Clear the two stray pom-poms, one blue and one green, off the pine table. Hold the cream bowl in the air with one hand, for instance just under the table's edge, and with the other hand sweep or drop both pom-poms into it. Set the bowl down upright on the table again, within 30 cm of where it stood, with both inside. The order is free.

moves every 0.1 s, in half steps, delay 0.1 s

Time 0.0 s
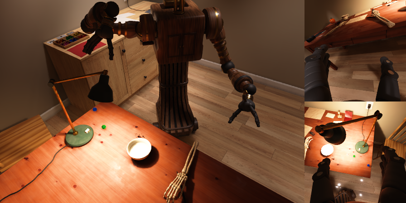C541 R422624490466573441410491542126t500425645i523574647m500574647r477574647e389620579 L616724451461529413421538548126t500576645i523426647m500426647r477426647e631718587

hold
R500496500e500498500 L500496500
R500490500e500490500 L500490500e500490500
R500480500e500480500 L500480500e500480500
R501470502e500472500 L501470502e500470500
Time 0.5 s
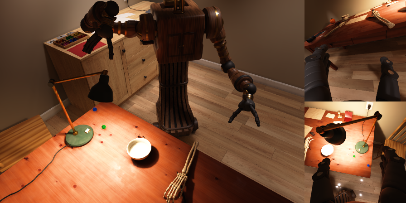C541 R422622489466573441410491542126t500425645i523574647m500574647r477574647e389619579 L616722451461529413421538548126t500576645i523426647m500426647r477426647e631717587

R501462502e501460502 L501462502e500462500
R500454500e503434518 L500454500e502458499
R500446500e511406535 L500446500e504458498
R501452502e507428521 L501452502e502458499
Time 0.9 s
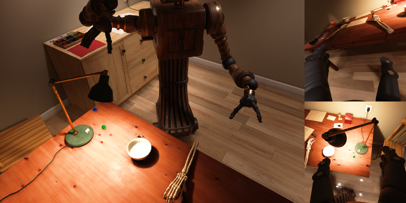C541 R422613489466573441410491542126t500425645i523574647m500574647r477574647e389609581 L616713451461529413421539548126t500576645i523426647m500426647r477426647e631709587

R503458501e501458502 L501460502e500460500
R501458497e502454504 L500460500e500460500
R499456498e502450506 L497458499e500458500
R501456502e500458500 L500456500e500458500
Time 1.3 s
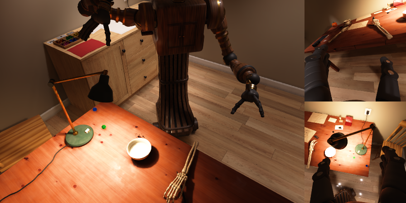C541 R422604489466573441410491542126t500425645i523574647m500574647r477574647e391594584 L616704451461529413421538548126t500576645i523426647m500426647r477426647e631700587

R501460502e497470493 L501460502e500458500
R500460500e499464498 L500460500e500460500
R500460500e500462500 L500462500e500460500
R500458500e501458502 L500458500e500460500
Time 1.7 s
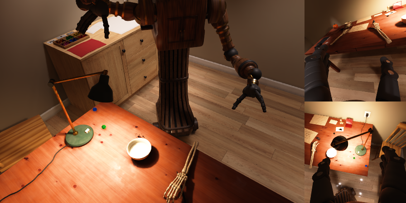C541 R422594490466573441410491542126t500425645i523574647m500574647r477574647e390585584 L616694451461529413421538548126t500576645i523426647m500426647r477426647e631691587

R500460500e498464496 L501460502e500460500
R501460502e499460498 L500458500e500460500
R501458502e501456502 L500458500e500460500
R500458500e501456502 L500458500e500460500
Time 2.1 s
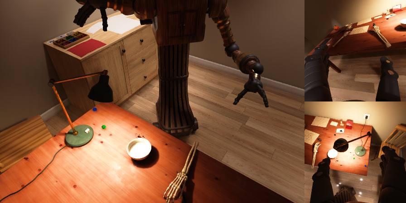C541 R422585490466573441410491542126t500425645i523574647m500574647r477574647e390577584 L616685451461529413421538548126t500576645i523426647m500426647r477426647e631682587

R500460500e499462498 L500460500e500460500
R500460500e498466496 L500462500e498460501
R500460500e498466496 L498460501e498460501
R500458500e501458502 L499458503e501460502
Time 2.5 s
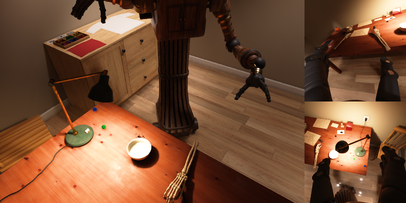C541 R422576490466573441410491542126t500425645i523574647m500574647r477574647e390568584 L616676451461529413421539548126t500576645i523426647m500426647r477426647e631673586

R501458502e500458500 L501458502e500460500
R501458502e499462498 L502460499e500458500
R500464500e494480487 L500464500e497460499
R500472500e489512465 L500470500e496462502
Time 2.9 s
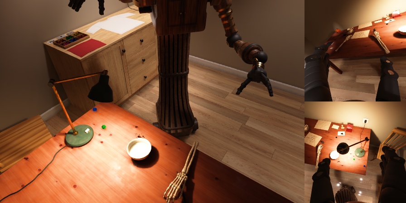C541 R422567490466573441410491542126t500425645i523574647m500574647r477574647e390559584 L616667451461529413421539548126t500576645i523426647m500426647r477426647e631664587

R500482500e491516469 L500480500e496472502
R499492498e497502488
R498496501e501496502
Re502498504 L501496502
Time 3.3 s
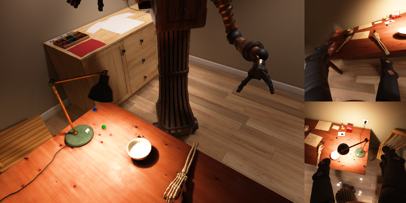C541 R422564489466573441410491542126t500425645i523574647m500574647r477574647e389560579 L616664451461529413421539548126t500576645i523426647m500426647r477426647e631658587

hold
hold
R504516494t500501500i500499500m500499500r500499500 L495500498502502499500t500498500i500502500m500502500r500502500
R510534487t500510500i500490500m500490500r500490500 L488504497504502500500t500490500i500510500m500510500r500510500
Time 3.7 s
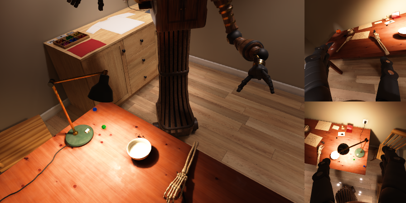C541 R422564490466573441410491542126t500425645i523574647m500574647r477574647e389560579 L616664451461529413421538548126t500576645i523426647m500426647r477426647e631658587

R520554476503500501500t500512500i500488500m500488500r500488500e501532471 L480510494507502501500t500488500i500512500m500512500r500512500
R527570473503498501500t500511499i500489499m500489499r500489499e502520480 L475512493508504503500t500489500i500511500m500511500r500511500
R537580475502496499500t500508499i500490499m500490499r500490499e502524484 L470516496511506504500t500492500i500511500m500511500r500511500
R544588476502492495500t500507500i500489500m500489500r500489500e500512489 L465520495513506505500t500493500i500511500m500511500r500511500
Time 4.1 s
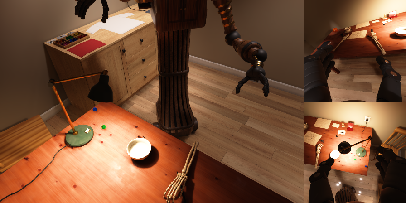C541 R427578484466574442409491541107t500437645i523561647m500561647r477561647e389568572 L611667450458533416422535552107t500564645i523439647m500439647r477439647e627659584

R547590477503488492500t500506500i500488500m500488500r500488500e501500493 L459522491516506506500t500494500i500511500m500511500r500511500
R548590479503486492500t500506500i500487500m500487500r500487500e500500496 L455526491517508508500t500494500i500511500m500511500r500511500
R551588482502484490500t500507500i500488500m500488500r500488500e500502496 L452528490516510506500t500493499i500511500m500511500r500511500
R553586486501484487500t500508499i500488500m500488500r500488500e502512490 L451528493516510506500t500492499i500511500m500511500r500511500
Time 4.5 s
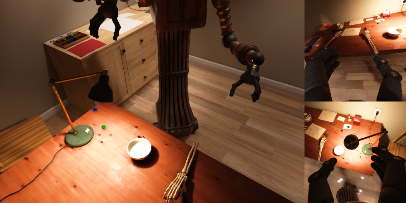C541 R438598480475577441406494533086t500443645i523547646m500547646r477547646e389570570 L602672448452541422424524560087t500557646i523452647m500452647r477452647e621660579

R554584490500484485500t500509499i500488500m500488500r500488500e502546488 L453526492517508508500t500491500i500511500m500511500r500511500
R556582493500482485500t500510500i500488500m500488500r500488500e501590487 L455526491518508507500t500490500i500512500m500512500r500512500
R559582494501480482500t500511500i500488500m500488500r500488500e510622487 L455522491517510508500t500490500i500512500m500512500r500512500
R561584495500480480500t500511500i500495500m500495500r500495500 L457522490516508506500t500490500i500512500m500512500r500512500
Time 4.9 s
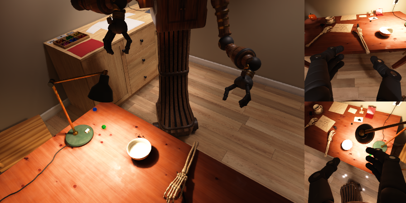C541 R450617477492579439402505520063t500452645i523533647m500533647r477533647e389580567 L591678447444547431427511567065t500548645i523465647m500465647r477465647e613660572

R565582498498480479500t500511500i500495500m500495500r500495500 L459520491518508505500t500490500i500506500m500506500r500506500
R565580500495480478500t500512500i500496500m500496500r500496500 L460518493518508507500t500489500i500505500m500505500r500505500
R566580502493480479500t500512500 L461518495518508507500t500488500
R567580504490480478500t500502500i500498500m500498500r500498500 L460516493518508505500t500495500i500501500m500501500r500501500
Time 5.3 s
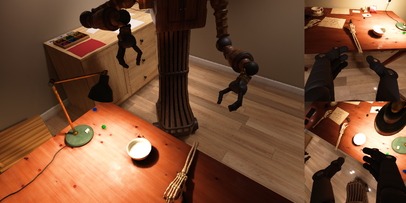C541 R463633477511578438402519506047t500463645i523527647m500527647r477527647e394607569 L583683445439552440430500572047t500538645i523473647m500473647r477473647e607659565

R565580504488482477500t500510498i500494499m500494499r500494499 L460514493518508505500t500494498i500504499m500504499r500504499
R563582505484486479500t500503500i500499500m500499500r500499500 L461512495518508505500t500496500i500500499m500500499r500500499
R558580508481490482500t500510498i500496499m500496499r500496499 L462512497517508504500t500495499i500502499m500502499r500502499
R555576511480494485500t500502500i500502500m500502500r500502500 L462514497515508504500t500500501i500499500m500499500r500499500
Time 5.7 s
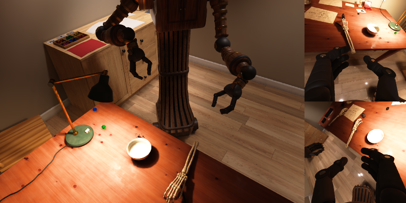C541 R479654478534566433408537489034t500472644i523523646m500523646r477523646e409635581 L573687444432557453436486575036t500530645i523476646m500476646r477476646e602656557

R549574512481498491500 L462516497514506503500t500498499i500501500m500501500r500501500
R542576512481502495500t500499501 L462518497512506503500t500493499i500503500m500503500r500503500
R538578516480504498500 L462522497512506503500t500499500i500499501m500499501r500499501
R537582519482506503500 L465524495510506502500t500499501
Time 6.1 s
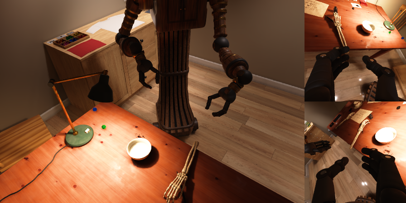C541 R490670480538553424410540483033t500474644i523524646m500524646r477524646e436655601 L564691443428559463440476577031t500526644i523478646m500478646r477478646e598653551

R535586520485510506500 L468526496507504501500
R538590518489510509500 L475524498504502500500
R541594515494508511500 L480522498503502501500i500499500m500499500r500499500
R539596500498506512500 L486518497502502499500
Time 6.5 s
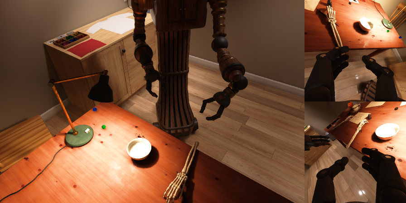C541 R498690484530547417407533485034t500473645i523524646m500524646r477524646e465660616 L557697443427560468443471577034t500527645i523476647m500476647r477476647e595650546

R531594480502502510500 L493514499
R508580453505498507500 L496508500
R484564433508496503500
R458544422509498500500
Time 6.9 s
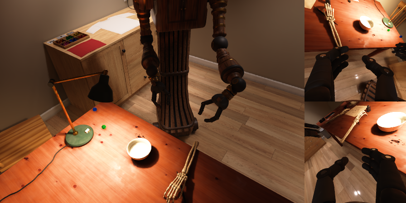C541 R502709477526550417405527486034t500473645i523524646m500524646r477524646e479663611 L556699442427560469443471577034t500527645i523475647m500475647r477475647e594649545

R442526421509500500500
R432512423509502500500
R428502424506504499500 L501498502
R426498425506506499500
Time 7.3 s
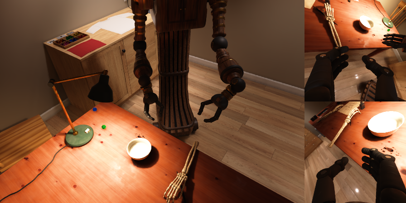C541 R489715459526555421405528488034t500473645i523524646m500524646r477524646e467666592 L555699442427560469443471577034t500527645i523475647m500475647r477475647e593649545

R425496428507508501500 L502500499
R424492431504510500500 L502500499
R422490431504510500500
R419488435504510500500
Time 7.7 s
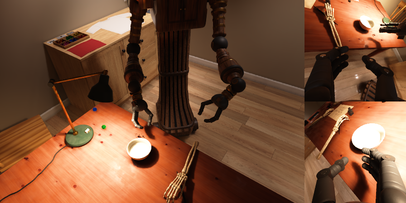C541 R472714443522558421404529495034t500473645i523524646m500524646r477524646e456663575 L556699442427561469443471577034t500527645i523475647m500475647r477475647e593649545

R420486437503510501500
R424492439503512501500
R432498444502512499500
R456508458502508499500
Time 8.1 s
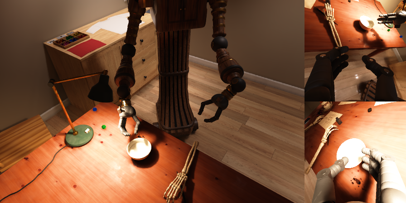C541 R456712431516560421404529502034t500473645i523525646m500524646r477525646e450658560 L556699442427561469443471577034t500527645i523475647m500475647r477475647e594649545

R477514473
R492510486
hold
hold
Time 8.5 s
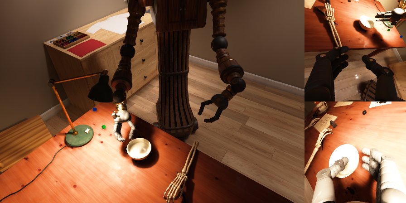C541 R450714424514560421405529506034t500473645i523525646m500525646r477525646e450655552 L556699442427561469443471577034t500527645i523475647m500475647r477475647e593649545

R501500502500502500500
hold
hold
R498510496
